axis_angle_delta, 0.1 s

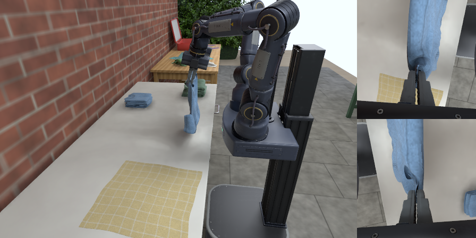R 331 -109 1135, 24 5 -97, 97 -1 24, 2. L 333 101 1135, 24 -5 -97, -97 0 -24, 3. Base. Camera 212 1088 1457, 16 -88 -46, -99 -17 -3

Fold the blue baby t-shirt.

right position: 0.0 0.0 0.0; gripper: 0.0
left position: 0.0 0.0 0.0; rotation: 0.57 0.37 -0.74 0.1; gripper: 0.0
